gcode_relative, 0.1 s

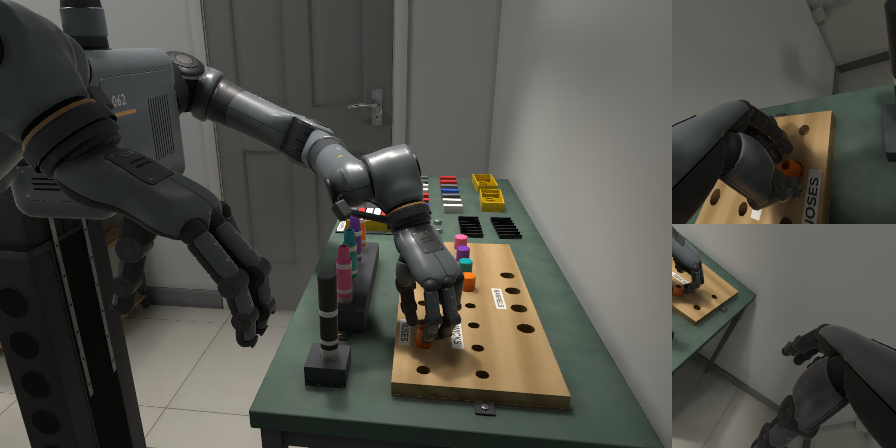R 406 -450 213, 0 0 -100, 100 0 0, 96, tips 17 -13 122, 29 106 123, 6 107 125, -18 107 121. L 594 -156 32, -1 0 -100, -61 79 0, 27, tips 17 -25 123, 26 -69 124, 6 -68 124, -13 -40 66. Base. Camera 589 -787 412, -17 92 -34, 99 17 -3

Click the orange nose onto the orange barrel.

T2 G91 G1 X-0.4 Y-0.1 Z-2.6 A-0.6 B-0.2 C0.0 S20.7
T2 M100 (thumb) 0.1 -2.8 0.0
T2 M100 (index) -0.2 2.2 0.0
T2 M100 (middle) 0.0 2.5 0.0
